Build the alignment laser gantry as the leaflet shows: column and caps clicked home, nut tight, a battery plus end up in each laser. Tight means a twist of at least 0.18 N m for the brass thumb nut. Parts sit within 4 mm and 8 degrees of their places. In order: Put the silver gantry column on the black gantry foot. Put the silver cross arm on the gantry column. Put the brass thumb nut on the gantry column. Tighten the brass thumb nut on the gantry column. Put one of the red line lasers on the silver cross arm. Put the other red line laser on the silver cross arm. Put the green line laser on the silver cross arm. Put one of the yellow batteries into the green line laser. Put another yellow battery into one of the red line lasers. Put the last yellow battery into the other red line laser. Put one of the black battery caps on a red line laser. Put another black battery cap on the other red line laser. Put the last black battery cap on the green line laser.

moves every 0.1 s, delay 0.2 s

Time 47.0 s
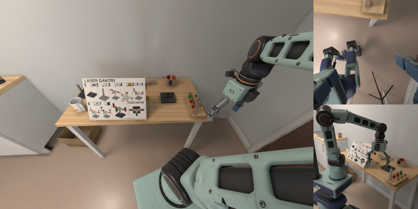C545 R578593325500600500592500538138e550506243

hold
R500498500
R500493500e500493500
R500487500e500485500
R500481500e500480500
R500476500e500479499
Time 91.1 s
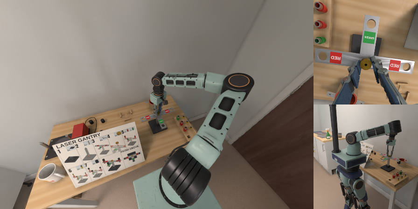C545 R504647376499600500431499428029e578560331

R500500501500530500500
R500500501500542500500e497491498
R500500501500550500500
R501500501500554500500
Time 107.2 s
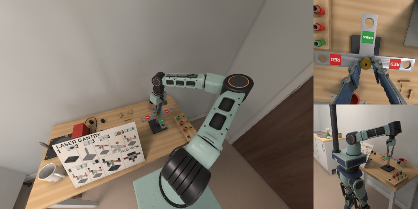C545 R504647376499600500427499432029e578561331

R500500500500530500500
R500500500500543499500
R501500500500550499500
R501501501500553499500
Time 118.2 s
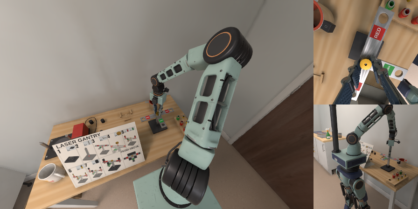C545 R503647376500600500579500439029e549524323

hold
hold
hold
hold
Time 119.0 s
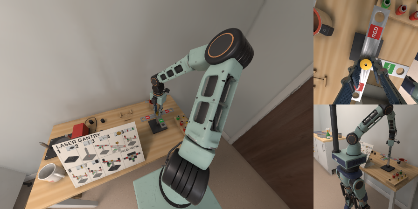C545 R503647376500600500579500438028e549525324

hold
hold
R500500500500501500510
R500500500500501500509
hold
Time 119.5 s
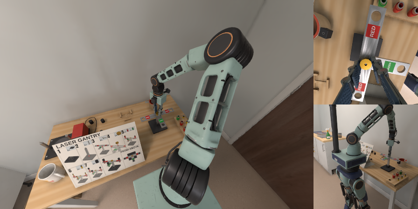C545 R503647376500600500576500435028e549524323

hold
R500498500
R501490500
R503482499500499500530e498489489
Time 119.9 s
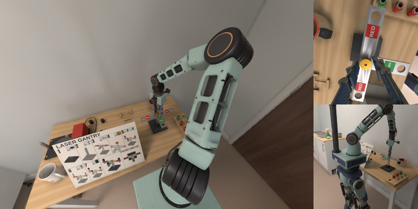C545 R503647376500600500576500435038e549524323

R513481496501497499500e502487483
R525486493501496499500e510488479
R540494489501494499500
R552499487502493498500
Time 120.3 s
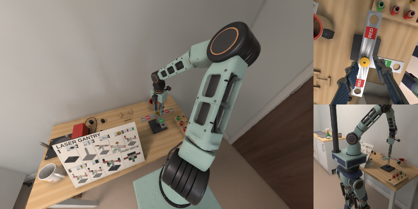C545 R507641375501600501578500437053e551519316

R556504485503492498500
R556508485503492498500
R556513485502493498500
R551517486502493498500
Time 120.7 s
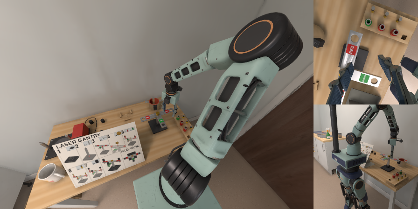C545 R530641369503600505584500446068e560516304

R545522488502493498500
R538528490502494499500
R527533492502495499500
R518535495502496499500e518519510
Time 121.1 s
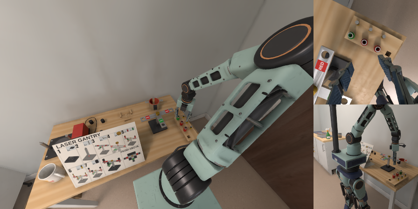C545 R551650363504600508590500455068e570519298

R509529498501497499500e519521509
R504522499501498499500e516518507
R501511500e508510504
Re503503502
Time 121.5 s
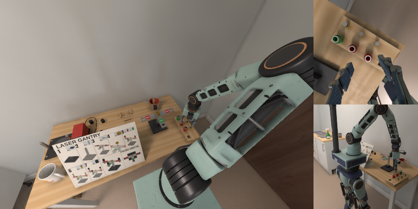C545 R558663361504599510592500461068e577527302

R500500500
hold
R500502500500500500476
R501509499e507509503
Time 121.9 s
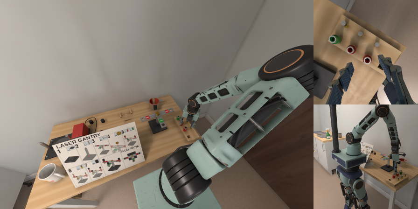C545 R559665361505599511592500461068e579529302

R502518499e515519505
R502522499e518524506
R501522499e518525505
R500518500e517524503
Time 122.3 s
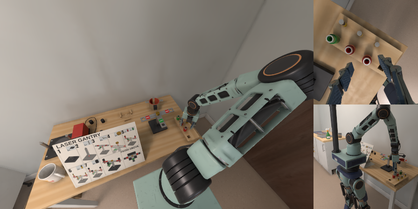C545 R559671361505599511592500461068e584535304

R500515501e515522501
R500508501e509513500
hold
hold
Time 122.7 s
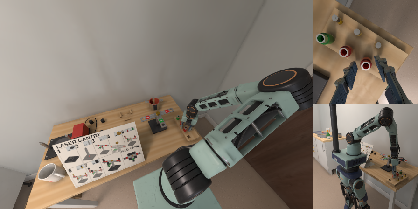C545 R559678361505599511592500461044e590544305

R500500499500500500460
R500500500500500500460
R500500500500500500460
R500500500500500500466
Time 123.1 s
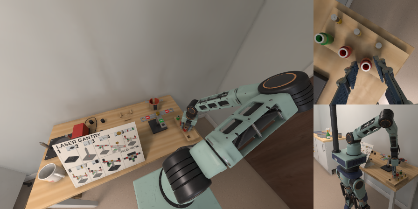C545 R559679361505599511592500461039e590544305

hold
hold
hold
hold
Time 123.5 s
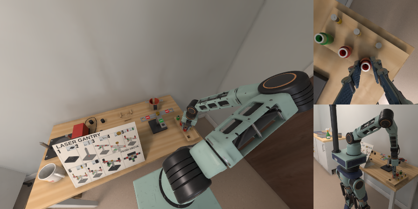C545 R559679361505599511592500461027e590544305

R500489500
R500477500
R499466500
R498460500
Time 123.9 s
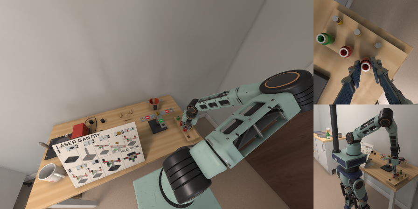C545 R559674361505599511592500461027e589541302

R494452501
R488447501
R481449501
R475455501
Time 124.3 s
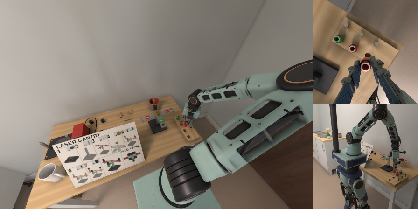C545 R556653361505599511592500461027e584528292

R468461502
R461466502
R455473502
R451480503
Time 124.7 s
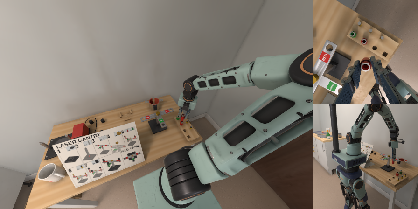C545 R543635361505599511592500461027e575519288

R445486503
R441490503e475495526
R439495503e474498530
R437498503e471501533
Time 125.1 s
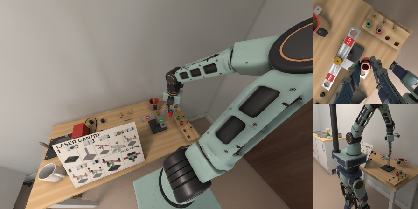C545 R519628363505599511592499461027e563514296

R436501503500500501500
R439506502
R445512502500500501500
R456517502
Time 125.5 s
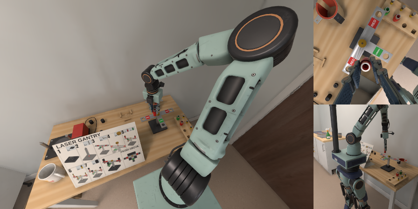C545 R491629364505599511592499461027e549516312

R472520501
R485519500
R495511500
hold
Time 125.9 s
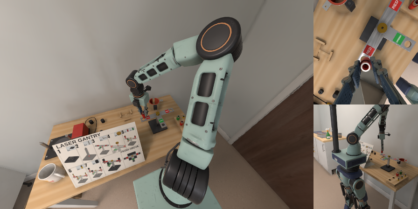C545 R478636364505599511592500461027e541520321

hold
hold
R500500500
R499502500
R498504501
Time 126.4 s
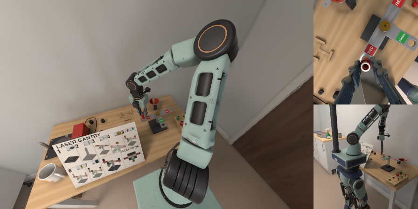C545 R477638364504599511592500461027e540521323

R498505502
R499505502
R500505501
R500504500
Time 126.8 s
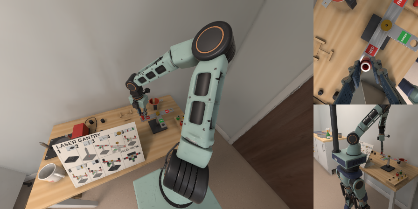C545 R476640365504599511592500461027e539522325

R500503500
R500504500
R500505500
R500505500
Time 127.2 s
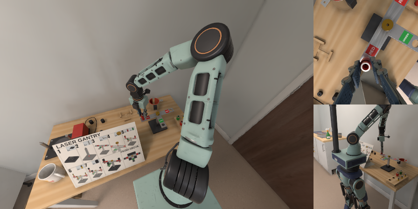C545 R476641365504599511592500461027e539523325

R500505499
R500506499
R500506500
R501505500
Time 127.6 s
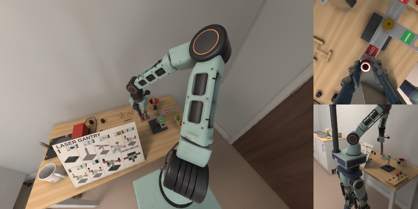C545 R476644365504599511592500461027e538524327

R501505500
R500506500
R500505500
R500504500
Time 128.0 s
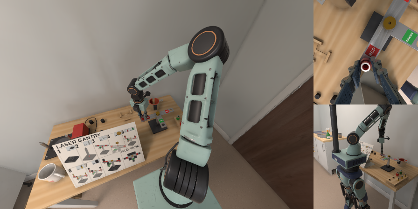C545 R477647365504599511592500461027e537525328

R500503500
R500500500
hold
hold
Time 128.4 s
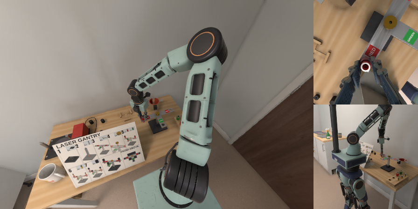C545 R477648365504599511592500461027e537525329

hold
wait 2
R500500500500500500513
hold
hold
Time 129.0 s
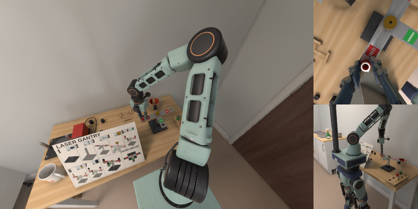C545 R477648365504599511592500461029e537525329

hold
R500499500
R500491500
R500481500
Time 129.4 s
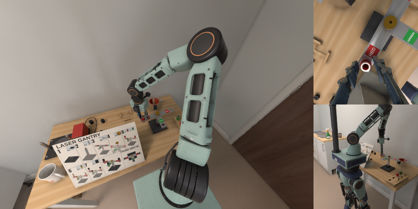C545 R477647365504599511592500461040e537525329

R501476499
R504476499500500500528
R516480496
R529487492
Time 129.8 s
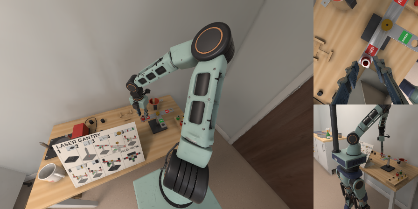C545 R477638365504599511592500461041e540521323

R542496487
R551502485
R556507486
R557509489
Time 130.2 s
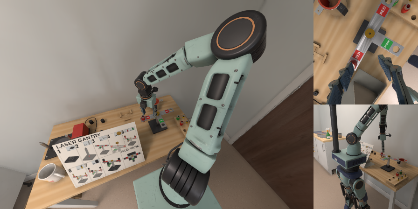C545 R491635361504599512592501461068e547516314

R556509496
R556510503500500499500
R555510512
R553510519
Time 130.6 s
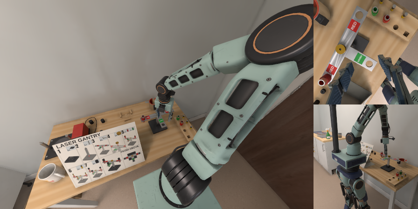C545 R520639358504599511592501461068e562515299

R552512525
R548515527
R540521525
R533527521
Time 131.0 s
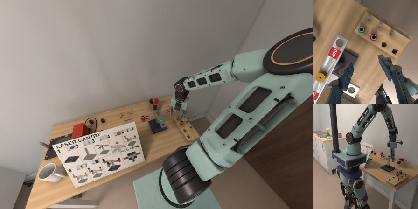C545 R542645367504599511592500461068e574523299

R523534515
R515538510
R507532506
R502523503
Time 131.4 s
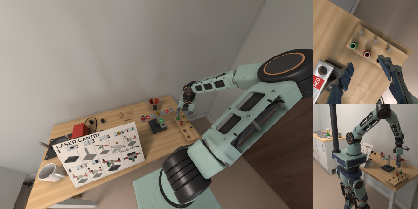C545 R554659374504599510592500461068e581534307

R499513500
hold
R500500500
hold
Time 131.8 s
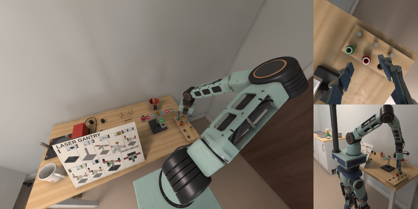C545 R554666375505599511592500461068e582537310

R500501500500500500476
R499509500
R499518500
R500522500
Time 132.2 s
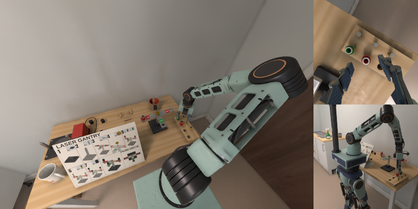C545 R554667375505599511592500461058e582538311

R500521500e509519507
R499518500e514522503
R500515500
R500509500
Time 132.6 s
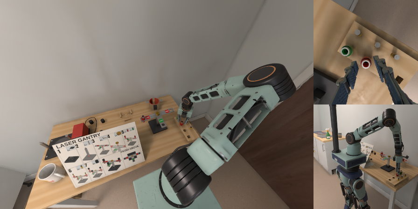C545 R554676375505599511592500461044e585546314

hold
R500500500
R500500500500500500460
R500500500500500500460
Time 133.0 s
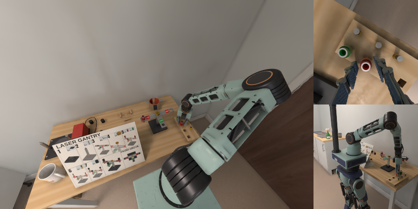C545 R554679375505599511592500461044e586548315

R500500500500500500460
R500500500500500500468
hold
hold
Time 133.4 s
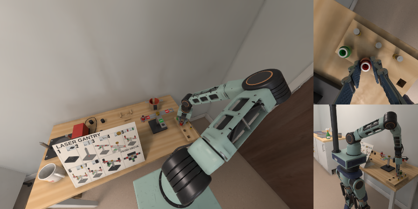C545 R554679375505599511592500461027e586548315

hold
hold
R500490500
R500479500
R500470500
